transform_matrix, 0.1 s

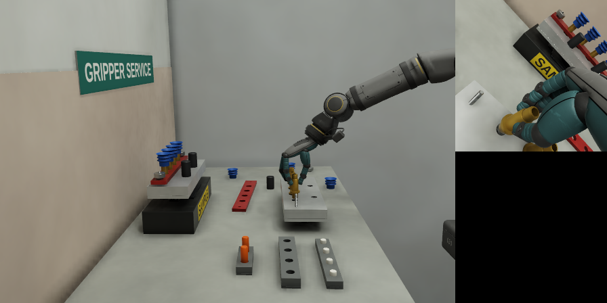R 557 -79 114, 3 4 -100, 100 0 3, 11, tips 12 25 104, 20 49 106, 5 49 105. Base. Camera 626 1023 413, 9 -98 -20, -100 -9 -3
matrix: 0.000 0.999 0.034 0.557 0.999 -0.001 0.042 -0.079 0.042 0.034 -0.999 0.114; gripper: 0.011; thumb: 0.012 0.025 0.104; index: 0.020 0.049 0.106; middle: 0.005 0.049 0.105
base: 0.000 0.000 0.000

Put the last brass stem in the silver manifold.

matrix: 0.000 0.999 0.034 0.557 0.999 -0.001 0.042 -0.078 0.042 0.034 -0.999 0.107; gripper: 0.000; thumb: 0.013 0.036 0.101; index: 0.019 0.043 0.104; middle: 0.005 0.045 0.103
